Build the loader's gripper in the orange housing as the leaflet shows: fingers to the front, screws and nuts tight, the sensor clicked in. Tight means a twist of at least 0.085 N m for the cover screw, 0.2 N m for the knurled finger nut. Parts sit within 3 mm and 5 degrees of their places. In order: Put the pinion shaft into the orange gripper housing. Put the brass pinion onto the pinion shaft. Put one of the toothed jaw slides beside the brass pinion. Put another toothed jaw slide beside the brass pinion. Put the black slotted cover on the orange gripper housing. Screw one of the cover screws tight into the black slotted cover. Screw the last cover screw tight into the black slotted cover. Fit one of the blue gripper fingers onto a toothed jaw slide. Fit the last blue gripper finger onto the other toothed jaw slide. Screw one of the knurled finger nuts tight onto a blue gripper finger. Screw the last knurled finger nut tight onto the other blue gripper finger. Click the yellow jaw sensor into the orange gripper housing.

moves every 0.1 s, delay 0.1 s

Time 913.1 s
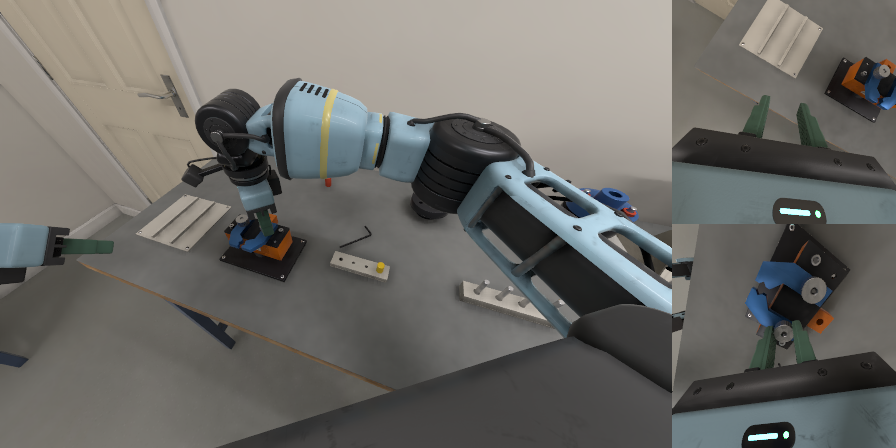C548 R466589331501600501468499595023e539540312 L401575305501581559600500499038e360534208 E486547

R500500500500531500500
hold
hold
hold
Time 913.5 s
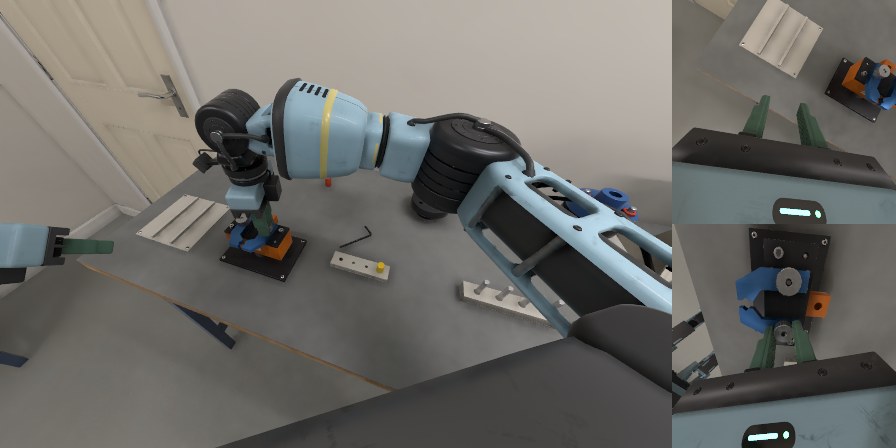C548 R466589331501600501504499600023e539540312 L401575305501581559600500499038e360534208 E486547

R500500500500522500500
R500500500500544500500
R500500500500552500500
R500500501499552500500
